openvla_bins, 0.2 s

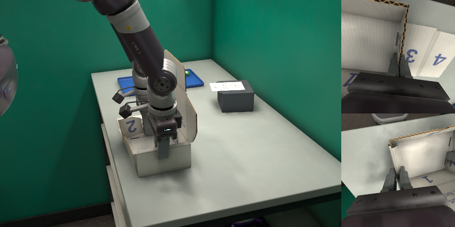R -24 98 1006, -3 81 59, -28 -57 77, 15. L -69 55 1218, 4 90 43, -26 -41 87, 7. Base. Camera 585, -4 -90 -43

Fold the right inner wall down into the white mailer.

128 132 130 128 129 128 25 127 128 128 128 128 128 14 128 128 128
